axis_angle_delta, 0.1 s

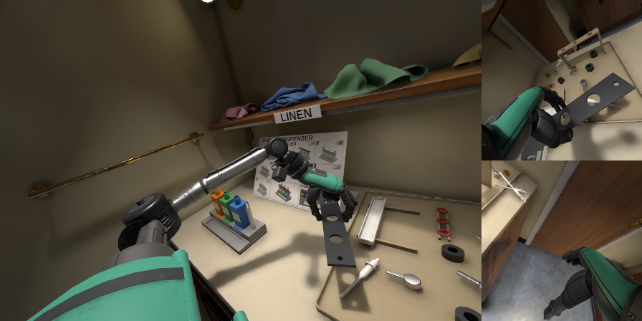R 447 -217 93, 0 0 -100, 100 1 0, 96, tips 15 -12 123, 21 106 124, 4 106 125, -13 107 122, -28 104 102. L 478 395 124, 1 0 -100, -73 69 -1, 43, tips 16 -17 124, 24 -75 125, 6 -75 125, -10 -43 56, -22 -42 51. Base. Head 67 9. Camera 175 86 441, 32 91 -27, 88 -39 -27

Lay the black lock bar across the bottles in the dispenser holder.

right position: 0.0 0.0 0.0
left position: -4.5 3.5 2.5; rotation: -0.03 0.07 1.00 9.0; gripper: 2.8; thumb: 0.2 -2.0 -0.4; index: -0.1 1.0 -0.2; middle: 0.0 0.9 -0.2; ring: 0.0 0.0 0.0; little: 0.1 0.1 0.1
base: 0.0 0.0 0.0
head: -0.1 0.0
